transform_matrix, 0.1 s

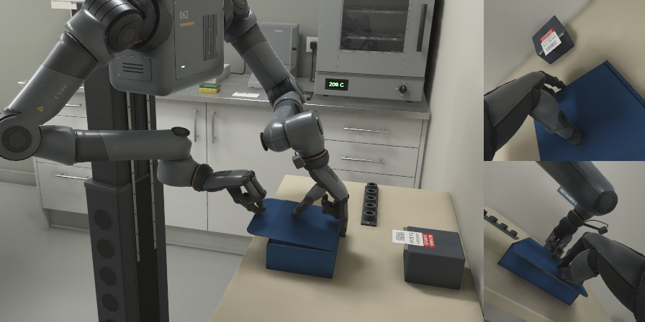R 321 -62 95, 63 12 -77, 75 15 64, 0, tips 15 38 124, 24 48 124, 6 43 73, -13 40 65. L 453 -17 70, -27 -5 -96, -92 -29 28, 69, tips 17 12 122, 29 -104 124, 6 -43 75, -13 -40 67. Base. Camera 757 -1067 613, -41 85 -35, 90 44 1
right matrix: -0.191 0.755 0.628 0.321 0.982 0.147 0.122 -0.062 0.000 0.639 -0.769 0.095; gripper: 0.000; thumb: 0.015 0.038 0.124; index: 0.024 0.048 0.124; middle: 0.006 0.043 0.073; ring: -0.013 0.040 0.065
left matrix: 0.291 -0.916 -0.274 0.453 -0.956 -0.290 -0.049 -0.017 -0.035 0.276 -0.960 0.070; gripper: 0.069; thumb: 0.017 0.012 0.122; index: 0.029 -0.104 0.124; middle: 0.006 -0.043 0.075; ring: -0.013 -0.040 0.067
base: 0.000 0.000 0.000

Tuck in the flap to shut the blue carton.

right matrix: -0.183 0.757 0.627 0.321 0.983 0.140 0.118 -0.062 0.001 0.638 -0.770 0.070; thumb: 0.016 0.042 0.123; index: 0.024 0.050 0.124; ring: -0.013 0.040 0.064
left matrix: 0.291 -0.917 -0.273 0.453 -0.956 -0.289 -0.049 -0.017 -0.034 0.276 -0.961 0.070; gripper: 0.068; thumb: 0.017 0.011 0.122; middle: 0.006 -0.044 0.075
